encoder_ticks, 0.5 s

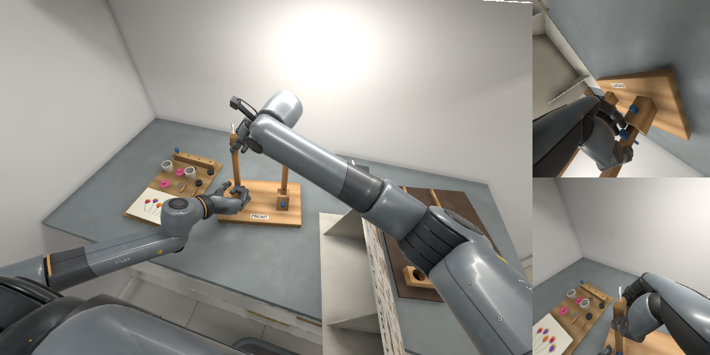R joints 64 8 -58 80 46 -60 78, 567 256 258, -27 53 -80, 96 23 -17, 11, tips 17 34 123, 25 61 125, 6 62 124, -13 54 121. L joints -11 63 -34 113 -35 -8 -24, 519 253 120, 97 15 -19, -4 88 48, 30, tips 17 -25 123, 26 -73 124, 6 -69 124, -13 -40 66. Torso joints 692. Base. Head 17 49. Camera 122 23 684, 63 20 -75, 30 -95 0
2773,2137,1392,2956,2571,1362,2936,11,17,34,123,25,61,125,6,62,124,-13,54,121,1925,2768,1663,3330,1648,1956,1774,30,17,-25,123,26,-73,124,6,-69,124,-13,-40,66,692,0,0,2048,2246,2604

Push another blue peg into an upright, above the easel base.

2778,2135,1393,2952,2578,1352,2933,0,18,39,122,24,56,124,6,60,124,-13,53,120,1837,2772,1712,3399,1662,1911,1810,32,17,-24,123,26,-73,124,6,-70,125,-13,-40,67,691,0,0,2048,2247,2604
